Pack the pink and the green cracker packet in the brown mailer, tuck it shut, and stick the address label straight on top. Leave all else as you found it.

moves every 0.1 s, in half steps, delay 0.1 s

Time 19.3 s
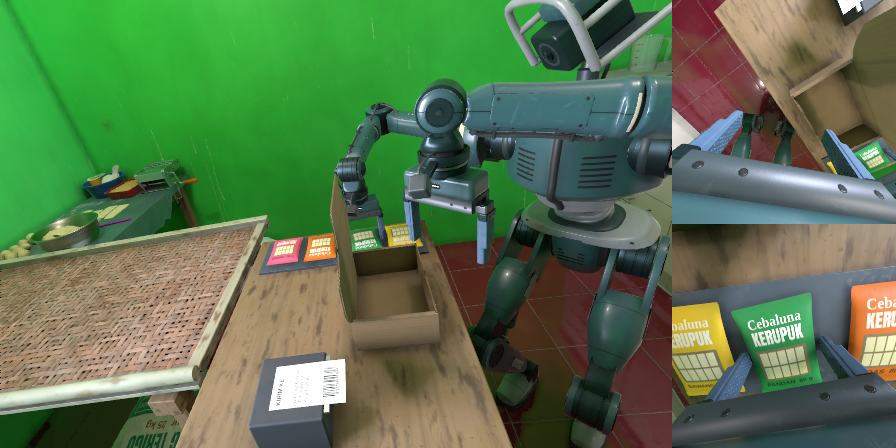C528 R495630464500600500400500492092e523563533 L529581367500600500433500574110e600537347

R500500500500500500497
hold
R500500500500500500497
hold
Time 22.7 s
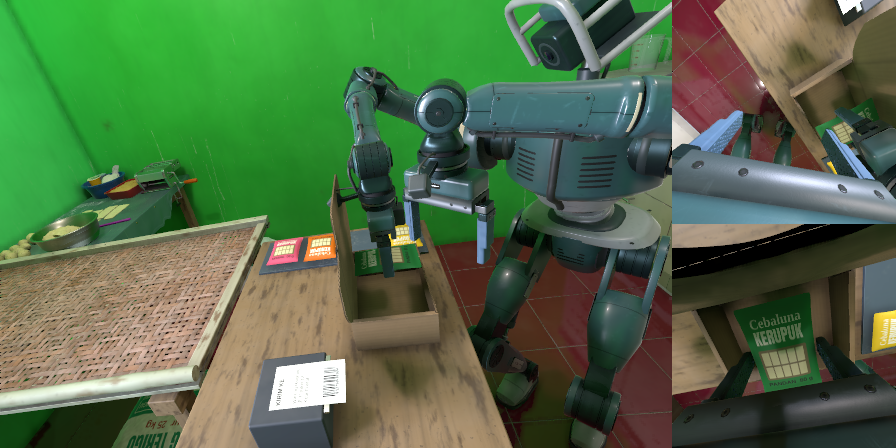C528 R506605400501600500504500600086e511530472 L529581367500600500433500574110e600537347

hold
R498508498
R493528495502500502500
R492552491e486526480
R495574493e480538481
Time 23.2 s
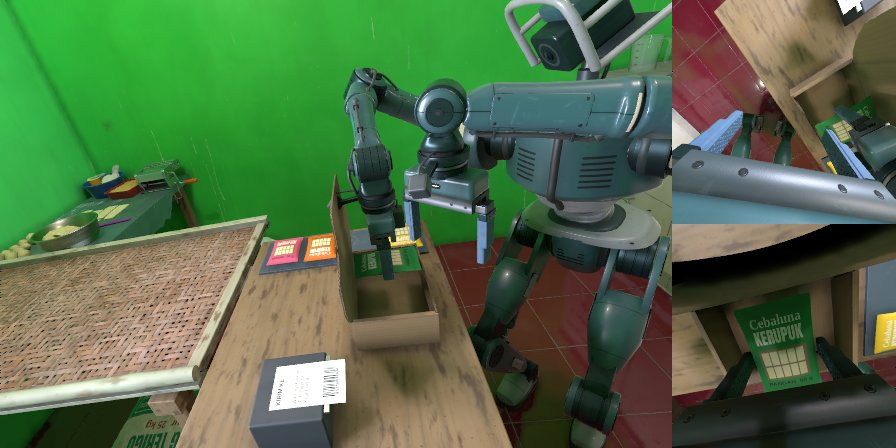C528 R506607399500600500504500600086e511531471 L529581367500600500433500574110e600537347

R498582498e481540485
R500574500e485536486
R500558500e488532490
R500542500e491524494
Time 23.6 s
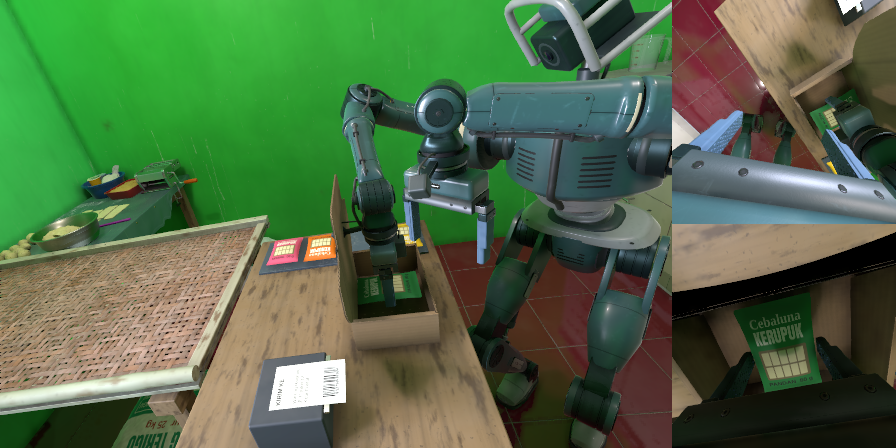C528 R505623398500600500504500600086e507539467 L529581367500600500433500574110e600537347

R500528500500500500513e493516497
R500512500
hold
R500500500
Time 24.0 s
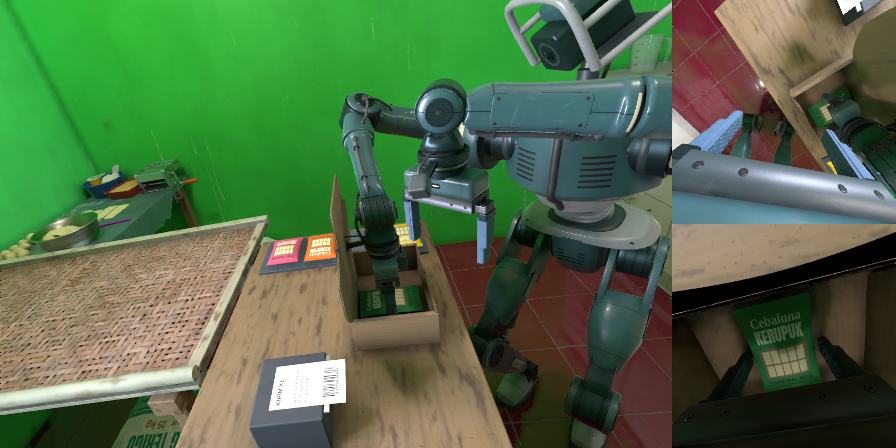C528 R505630398500600501504499600090e506543466 L529581367500600500433500574110e600537347

hold
hold
R500480500
R502454500
R504426499
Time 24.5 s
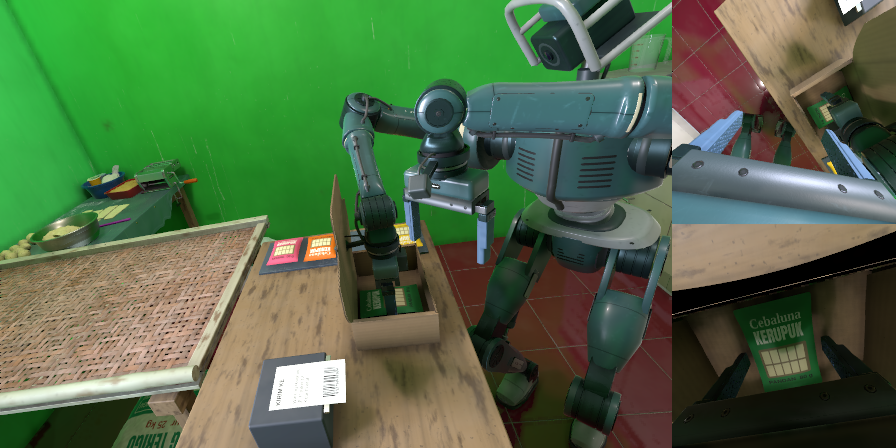C528 R505629398500600501504499600099e506542466 L529581367500600500433500574110e600537347

R504408501500498500500
R507408515500492500500
R508420533500482500500
R513454561500462500500
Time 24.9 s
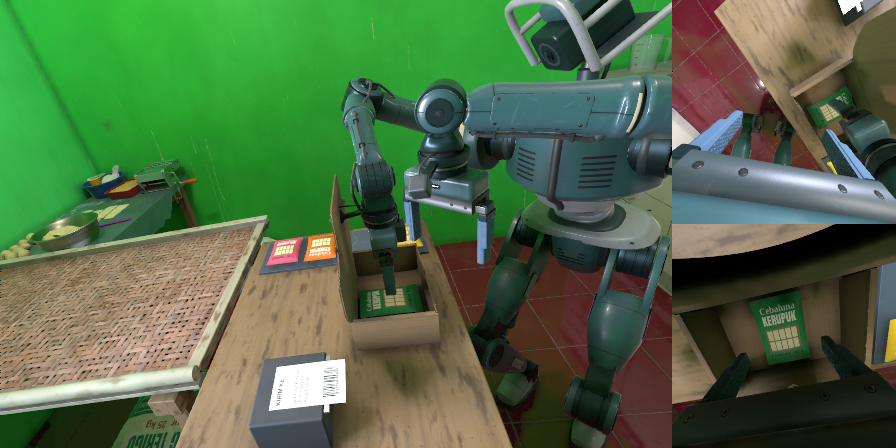C528 R506611399500600500501500600099e509535471 L529581367500600500433500574110e600537347

R515486587500444500500e496514592
R516500601500436500500e496530606
R516502603500434500500e505536609
R518504604502432500500e511546608
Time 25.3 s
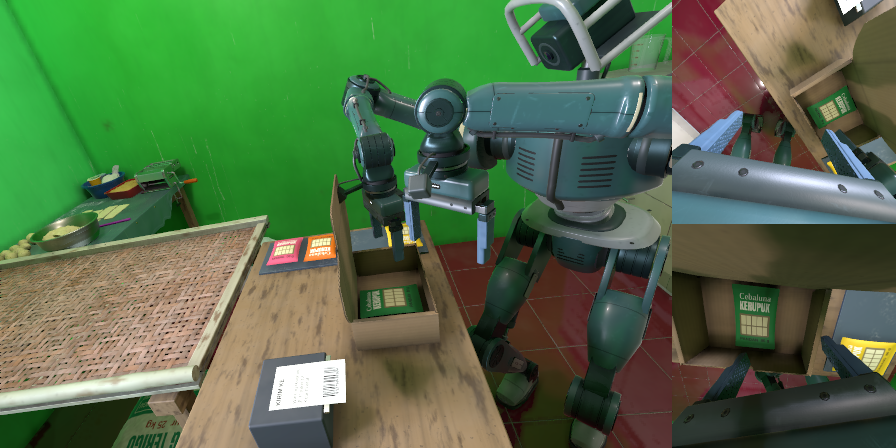C528 R509605416499600499465500594099e509536491 L529581367500600500433500574110e600537347

R517504605502432500500
R510502602502432500500
R499504600502430500500
R478504593502434500500
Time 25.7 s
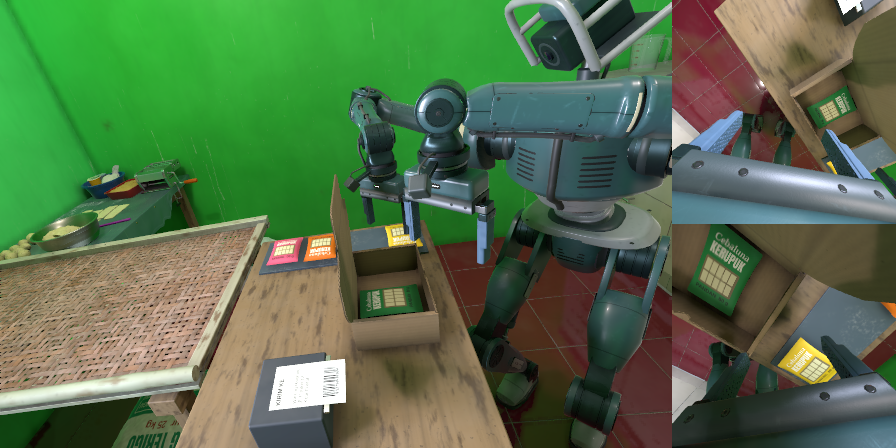C528 R512605439499600499424500565099e513548514 L529581367500600500433500574110e600537347

R456504587502442500500
R431506571502448500500
R413508558502454500500
R404508543502464500500
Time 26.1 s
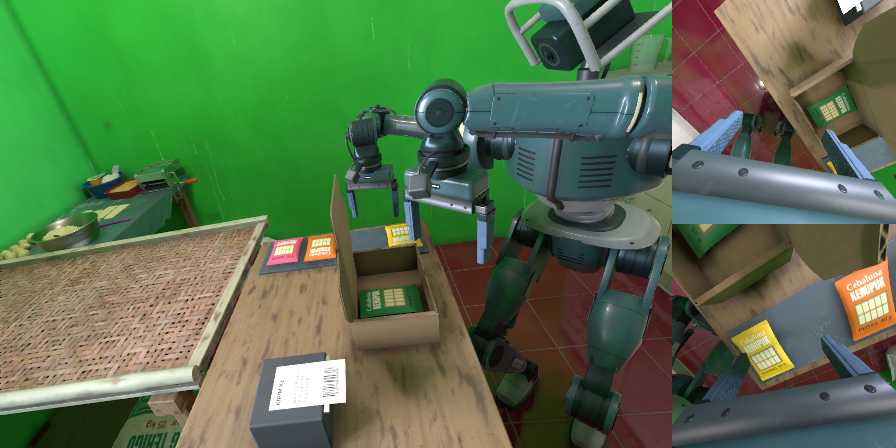C528 R504606457500600499403500525099e520565529 L529581367500600500433500574110e600537347

R402510532502472502500
R396512520502484502500
R392514511
R391516505e470462457
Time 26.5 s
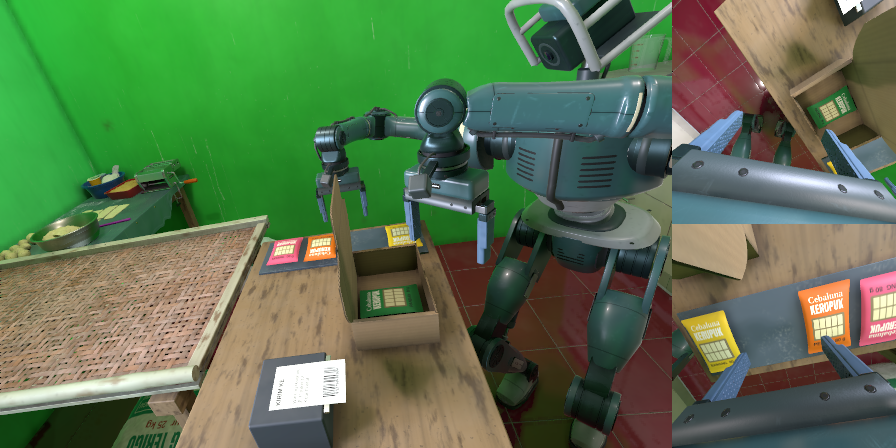C528 R486608464500600500400500504099e519564529 L529581367500600500433500574110e600537347

R389518503
R391518501
R391516501
R396516500
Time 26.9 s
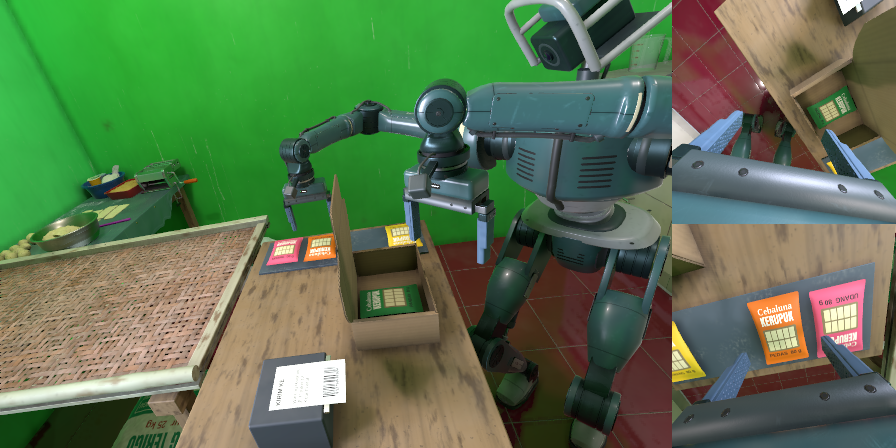C528 R460612465501600500400501503099e513556518 L529581367500600500433500574110e600537347

R403516501e467476415
R425512501e474480423
R451504500
R473502499
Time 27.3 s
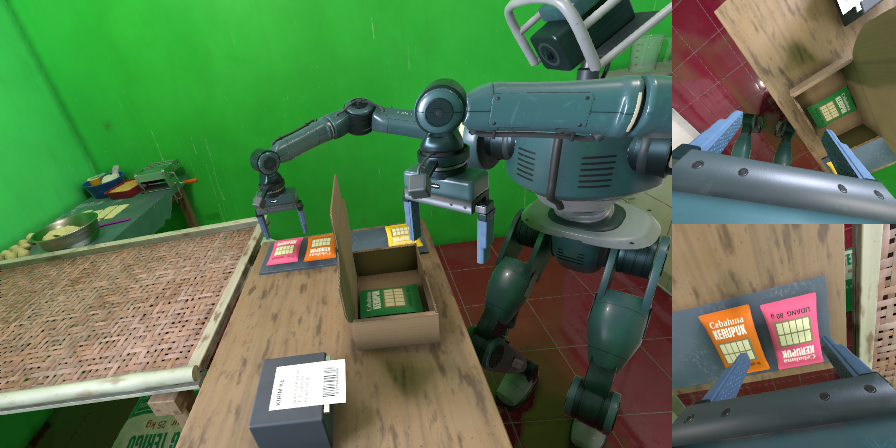C528 R441615465501600500400501503099e506551502 L529581367500600500433500574110e600537347

hold
hold
hold
R499516504
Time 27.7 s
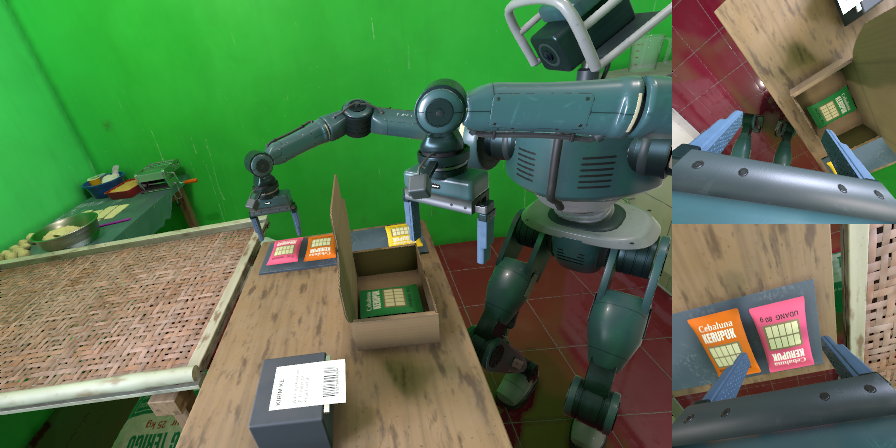C528 R438615465500600500400500503099e505551498 L529581367500600500433500574110e600537347

R497532509e500500498
R497542509e497504494
R499540504e497506494
R498538502e497508492
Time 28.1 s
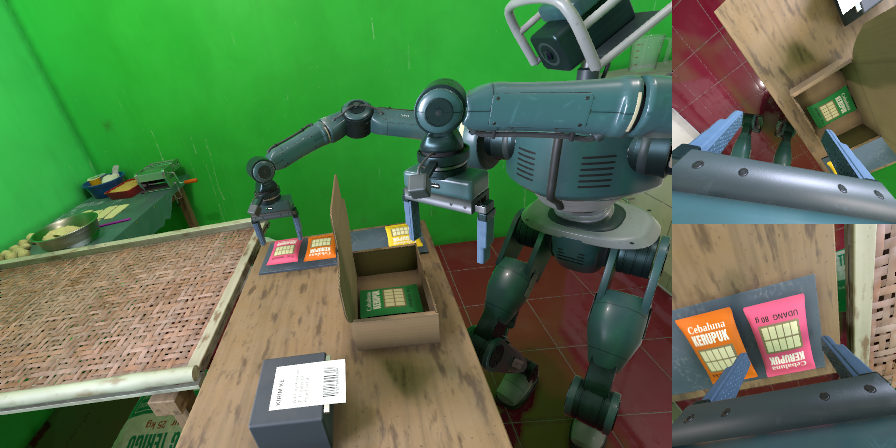C528 R438621466500600500400500504099e505552497 L529581367500600500433500574110e600537347

R500530500e497504492
R500526500
R500522500
R500514502
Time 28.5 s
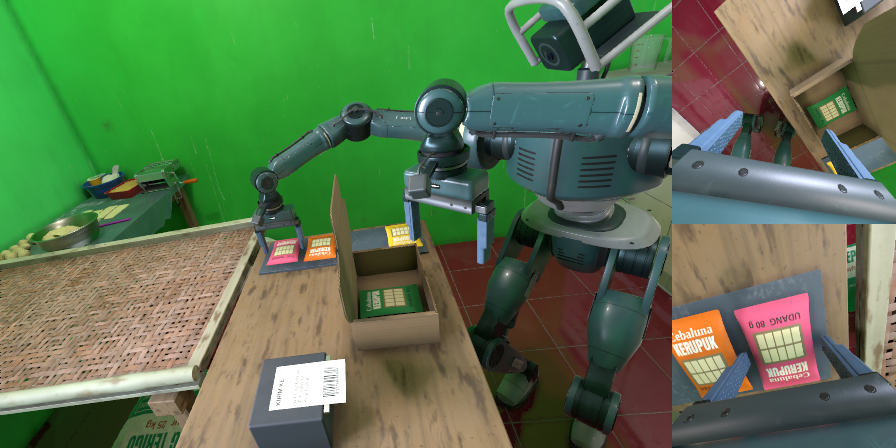C528 R438628466500600500400500504099e504553496 L529581367500600500433500574110e600537347

hold
hold
R500498500500500502497
R500500500500500500496
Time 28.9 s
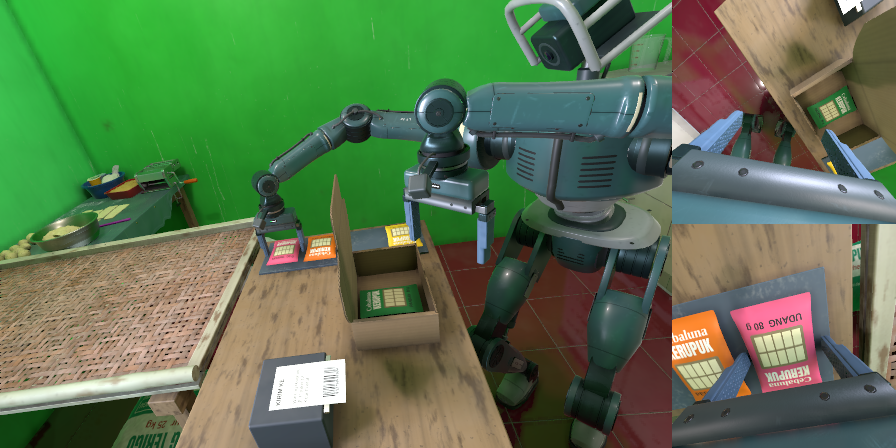C528 R438629467500600500400500504099e504554496 L529581367500600500433500574110e600537347

R500500500500500500497
hold
R500500500500500500497
hold
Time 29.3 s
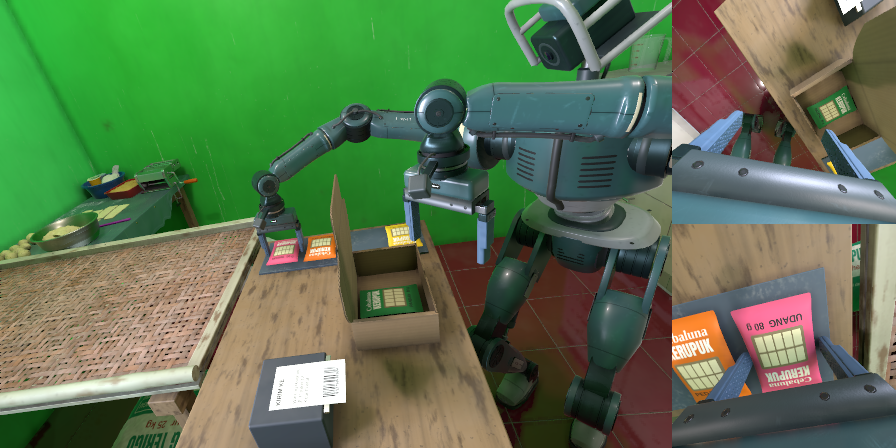C528 R438629466499600500400499503093e504554496 L529581367500600500433500574110e600537347

R500500500500500500497
hold
hold
R498500500500500500497
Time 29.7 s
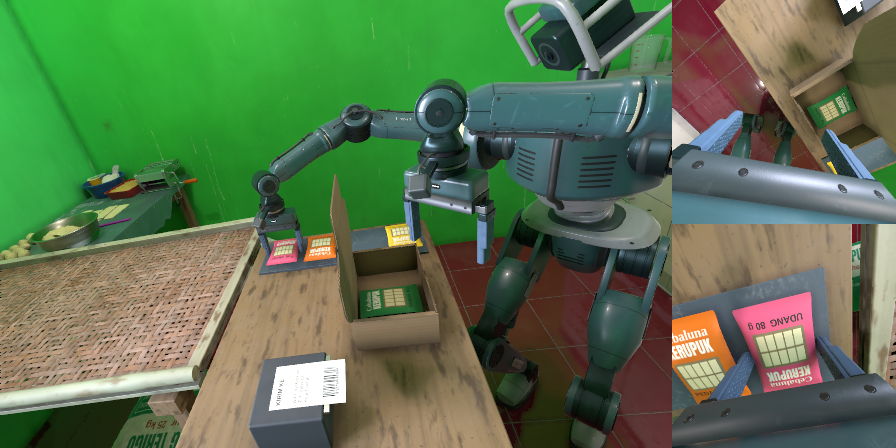C528 R438629466499600500400499503088e504554496 L529581367500600500433500574110e600537347

hold
R500500500
hold
R500496500
R500482500
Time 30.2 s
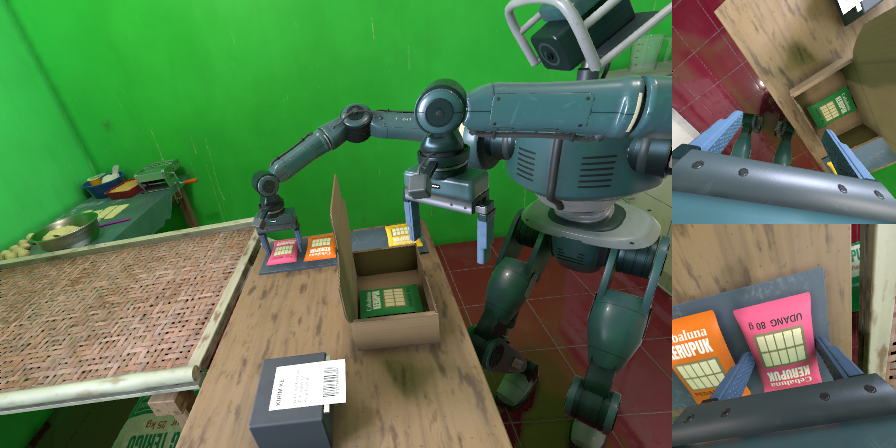C528 R437629467499600500400499503086e504554496 L529581367500600500433500574110e600537347

R502464500
R508446501
R518432501
R543426503
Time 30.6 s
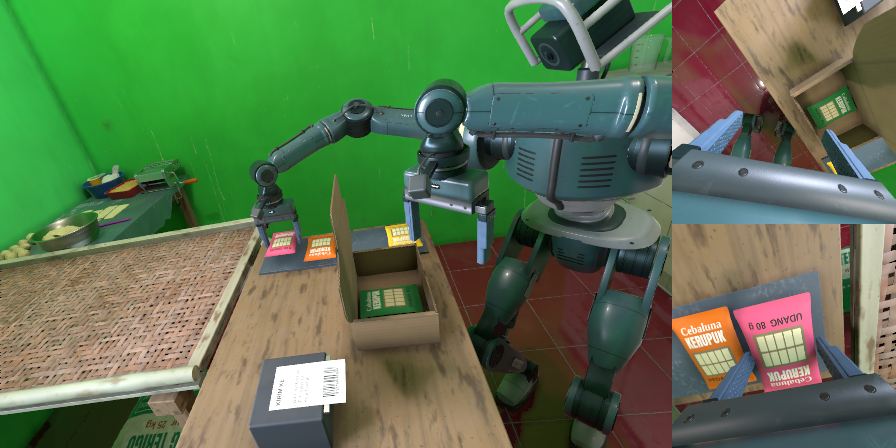C528 R439621467499600500400499504086e505551498 L529581367500600500433500574110e600537347

R568432504
R590454504
R604476502
R610490501
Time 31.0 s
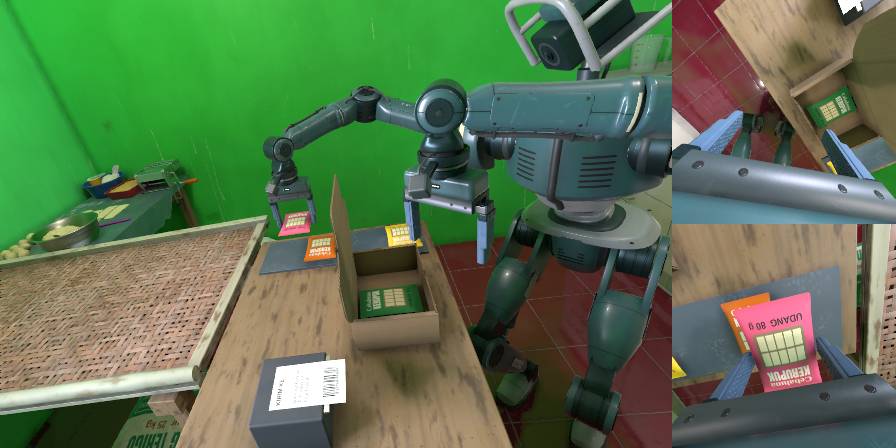C528 R454608468499600500400499504086e512546512 L529581367500600500433500574110e600537347

R612494501
R612494501
R609494499502502498500
R606494491502508498500
